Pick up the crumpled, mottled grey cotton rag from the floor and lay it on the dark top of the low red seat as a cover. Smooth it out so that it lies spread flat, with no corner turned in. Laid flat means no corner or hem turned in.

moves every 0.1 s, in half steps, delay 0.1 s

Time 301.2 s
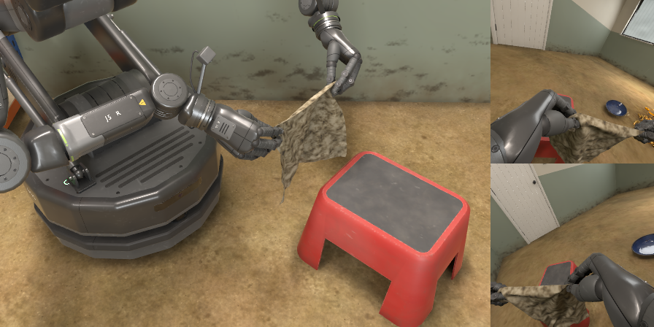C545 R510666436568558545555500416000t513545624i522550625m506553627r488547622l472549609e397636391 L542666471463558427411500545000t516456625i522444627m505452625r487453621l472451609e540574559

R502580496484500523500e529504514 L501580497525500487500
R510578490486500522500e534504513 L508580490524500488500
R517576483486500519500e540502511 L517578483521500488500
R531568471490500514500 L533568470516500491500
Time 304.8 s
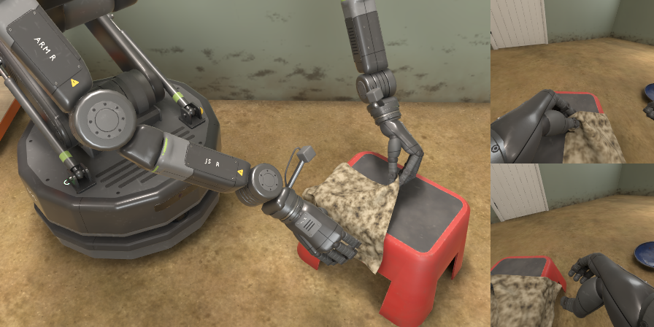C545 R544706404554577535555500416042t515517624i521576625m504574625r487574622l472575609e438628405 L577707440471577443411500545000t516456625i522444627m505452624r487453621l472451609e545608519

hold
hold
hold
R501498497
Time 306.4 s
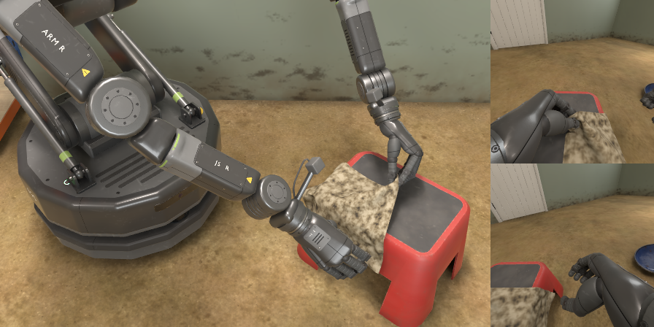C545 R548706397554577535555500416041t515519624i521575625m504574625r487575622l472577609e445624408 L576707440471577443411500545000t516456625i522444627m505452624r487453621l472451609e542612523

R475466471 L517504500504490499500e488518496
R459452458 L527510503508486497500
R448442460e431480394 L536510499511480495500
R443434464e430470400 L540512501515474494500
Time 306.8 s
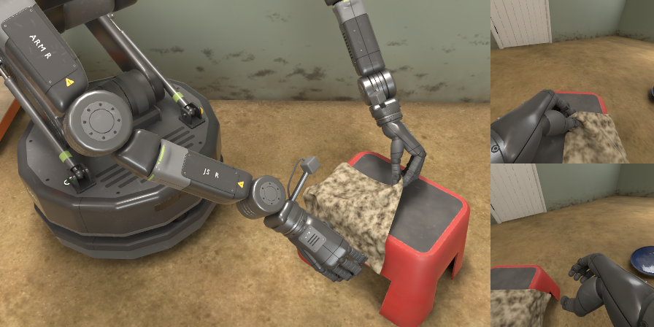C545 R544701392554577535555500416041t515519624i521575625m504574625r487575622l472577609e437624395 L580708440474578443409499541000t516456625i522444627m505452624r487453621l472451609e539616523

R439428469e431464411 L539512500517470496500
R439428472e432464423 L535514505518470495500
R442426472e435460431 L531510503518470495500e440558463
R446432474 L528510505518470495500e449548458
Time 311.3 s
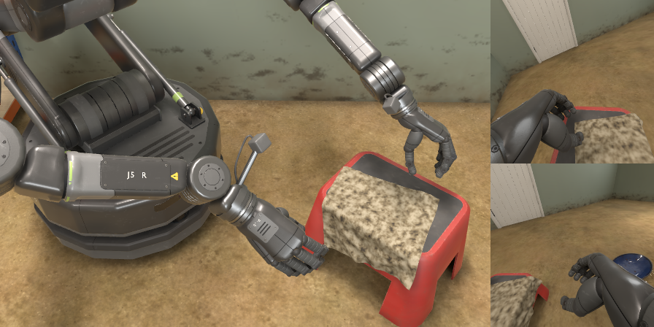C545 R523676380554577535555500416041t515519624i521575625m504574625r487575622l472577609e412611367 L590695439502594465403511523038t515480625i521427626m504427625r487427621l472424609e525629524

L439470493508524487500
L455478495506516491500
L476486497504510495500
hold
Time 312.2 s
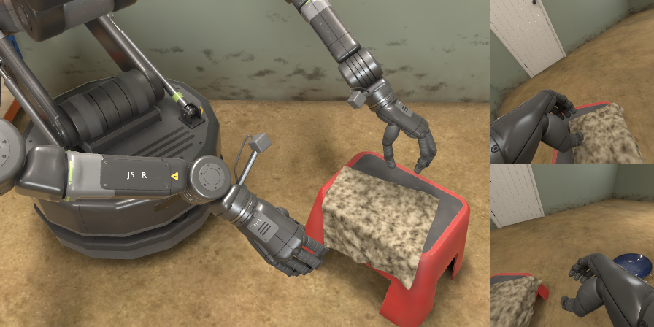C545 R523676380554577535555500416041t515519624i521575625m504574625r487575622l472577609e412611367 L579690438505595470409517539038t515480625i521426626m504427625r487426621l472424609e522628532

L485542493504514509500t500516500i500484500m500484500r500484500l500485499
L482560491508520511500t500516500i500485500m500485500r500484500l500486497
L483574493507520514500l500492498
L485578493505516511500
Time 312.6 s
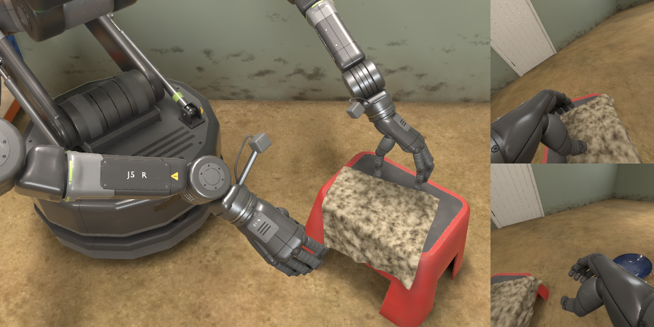C545 R523676380554577535555500416041t515519624i521575625m504574625r487575622l472577609e412611367 L576700436495596473413509548074t515497625i521409626m504409625r487408621l472406608e525627529

L491568497505510507500
L494552499
L499536498
L498528501
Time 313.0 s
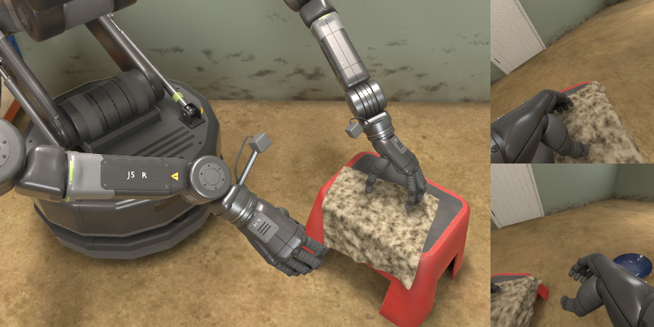C545 R523676380554577535555500416041t515519624i521575625m504574625r487575622l472577609e412611367 L574714436490597476416504554080t515501625i521406626m504406625r487405621l472405607e527628521

L504516502500502500500
L514504510500506500500
L522500514500510500500t500499500i500499500m500501500r500503500l500501500
L525500519500510500500t500494501i500501500m500502500r500506500l500504502
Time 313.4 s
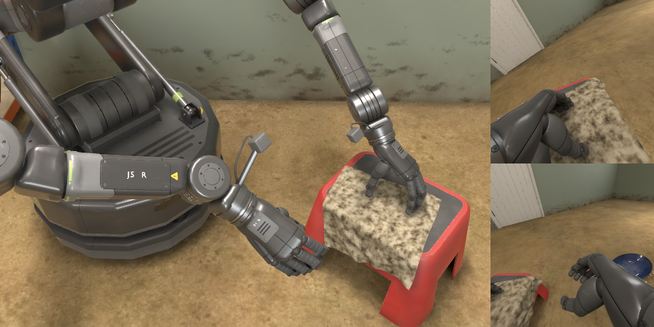C545 R523676380554577535555500416041t515519624i521575625m504574625r487575622l472577609e412611367 L576717436489596476417504556080t516501625i521406626m504406625r487405621l472405607e528628518

L523500518500510500500t499489501i500504500m500503500
L524500520500510500500
L521502517500510500500t498493500i500502500l500502501
L524502517500510500500t497497500m500501500r500502500l500502501
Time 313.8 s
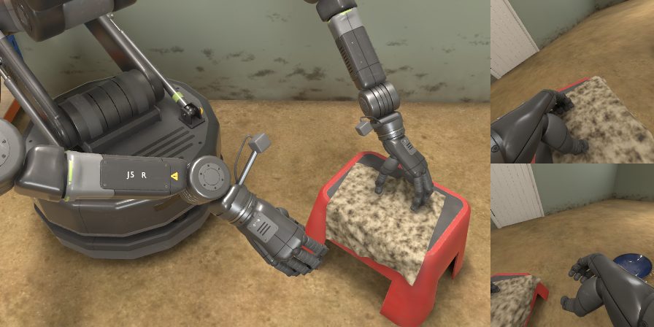C545 R523676380554577535555500416041t515519624i521575625m504574625r487575622l472577609e412611367 L581716439487596477421504562070t518495626i521410626m504409625r487411621l472408608e536621516

L525504522502508499500t497500499m500501500r500502500l500503501
L529502528502508499500t497501499r500502501e532458448
L529502528502510499500m500501500e520472452
L525500522500512500500m500502500r499503500l500502500e509486453
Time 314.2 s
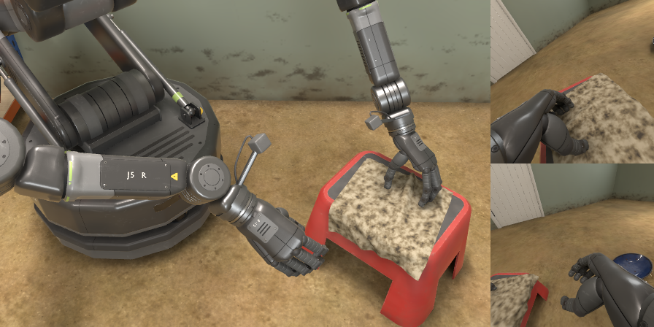C545 R523677380554577535555500416041t515519624i521575625m504574625r487575622l472577609e412611367 L586717443486596477425504566070t518495625i521410626m504410625r488413621l472412609e544611508

L525500522502510499500e500496458
L521500520502510499500i500501499r499502500l500502500e492506467
L514488512500508500500e499498488
L505470507m500501500e515478514
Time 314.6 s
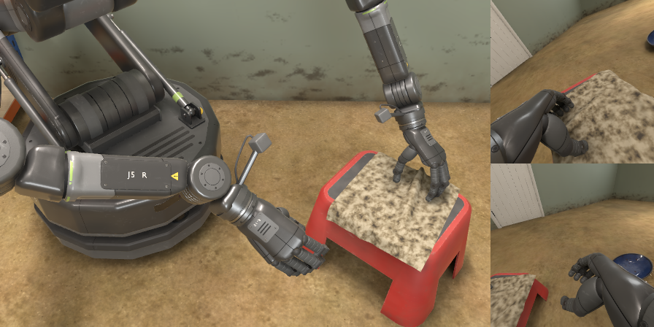C545 R523676380554577535555500416041t515519624i521575625m504574625r487575622l472577609e412611367 L592717446485597479430505571069t517495624i521410625m504412625r488416621l472414610e546609501

L499444513t499499500i500501500r500502500l500501500
L493422525498496497500t499505500i500495500m500494500r500489500l500490497
L490422538494494495500m500493500
L488438550493494493500
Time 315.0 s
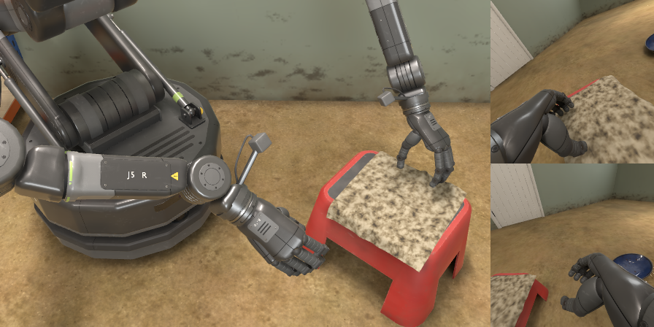C545 R523676380554577535555500416041t515519624i521575625m504574625r487575622l472577609e412611367 L592706450486596478430506571073t515497624i521408625m504410625r488411622l472409608e551601511

L489454554493494493500t500502500l500498500
L490458553493492493500l500499500
L491458550493492493500
L492458552493492493500
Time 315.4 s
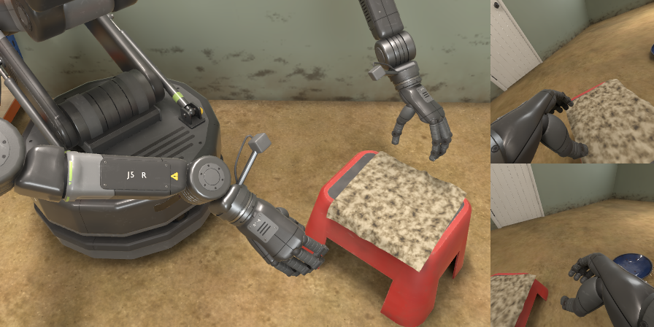C545 R523676380554577535555500416041t515519624i521575625m504574625r487575622l472577609e412611367 L590696460492596473427513567080t515501624i521406625m504406625r488405621l472405607e546599534

L493460549493492493500
L495462545493494493500
L495470535494496495500
L498482518
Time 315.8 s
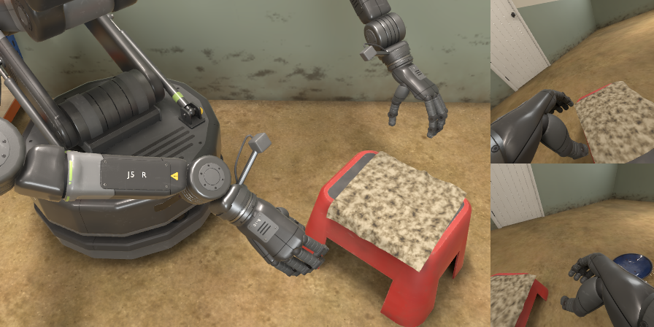C545 R523676380554577535555500416041t515519624i521575625m504574625r487575622l472577609e412611367 L590689469498595468425519563080t515501624i521406625m504406625r488405621l472404607e537601549

hold
hold
L497496499500498500500
hold
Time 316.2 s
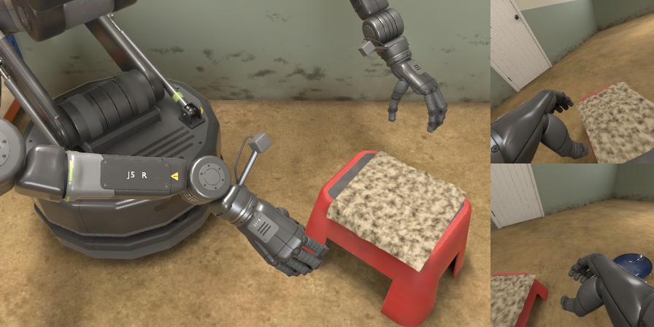C545 R523676380554577535555500416041t515519624i521575625m504574625r487575622l472577609e412611367 L590688471499595467425520563080t515501624i521406625m504406625r488405621l472404607e536600552

hold
hold
hold
hold
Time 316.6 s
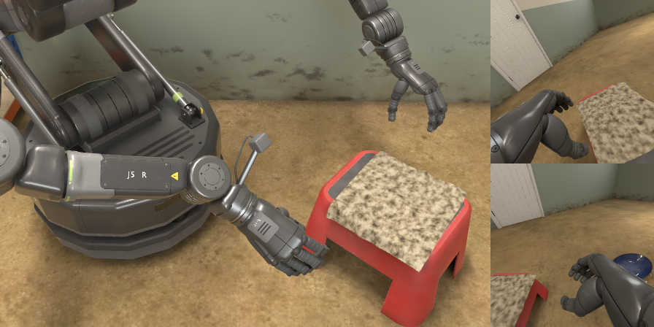C545 R523676380554577535555500416041t515519624i521575625m504574625r487575622l472577609e412611367 L590688471499595467424520562080t515501624i521406625m504406625r488405621l472404607e535601552

hold
hold
hold
hold
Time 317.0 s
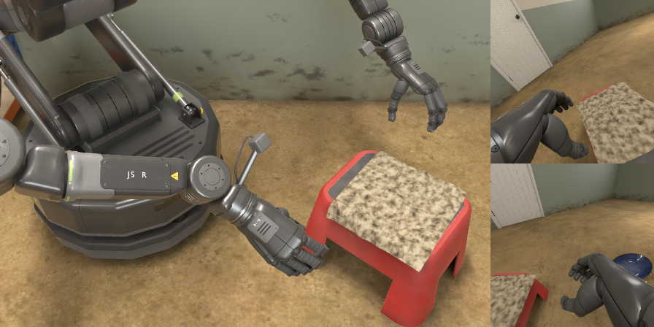C545 R523676380554577535555500416041t515519624i521575625m504574625r487575622l472577609e412611367 L590688471499595467424520562080t515501624i521406625m504406625r488405621l472404607e535601552

done
